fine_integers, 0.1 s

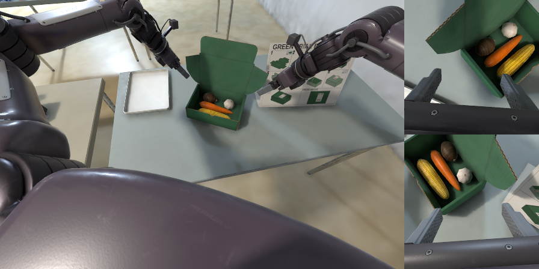R 622 -78 1038, 27 44 -86, 86 -51 1, 90. L 634 291 1016, 35 -38 -86, -69 -72 4, 90. Base. Camera 120 23 1440, 47 16 -87, 32 -95 0
62177,-7761,103846,-24368,-13919,-6808,9018,63386,29076,101611,26192,-10341,7033,8996,0,0,0

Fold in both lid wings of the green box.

65409,-8165,105757,-24717,-13503,-6615,9018,65339,31705,103616,24476,-12500,7597,8996,-8,13,0
